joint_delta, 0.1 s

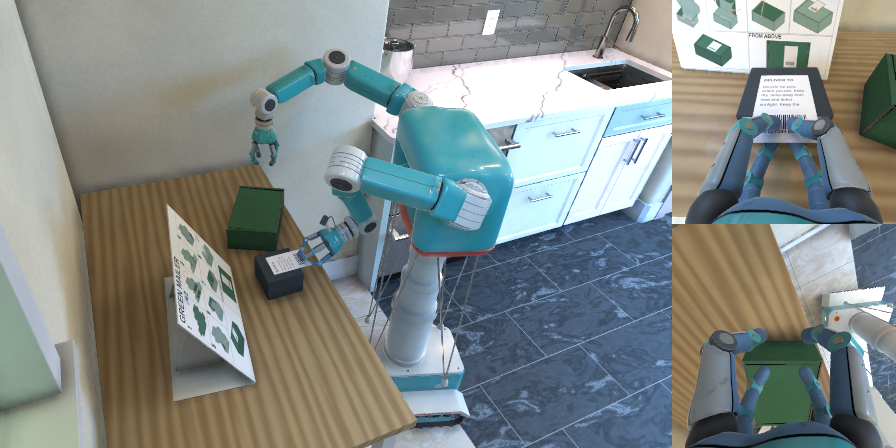R joints 98 57 -101 78 111 -74 -93, 550 -295 955, 0 1 -100, -62 78 1, 54, tips 0 -34 123, 33 0 123, 0 34 123, -33 0 123. L joints 109 9 -129 119 48 -96 -57, 435 133 875, 85 31 -42, 52 -57 64, 14, tips 0 13 123, 14 0 124, 0 -14 123, -14 0 123. Torso joints 421. Base. Camera 527 1229 1870, -13 -78 -62, -99 11 7

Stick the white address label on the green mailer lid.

R500500500499500500500501t500500500i500500500m500500500r500500500 L500500500500500501500493t500498500i499500500m500505500r505500500 B500500500
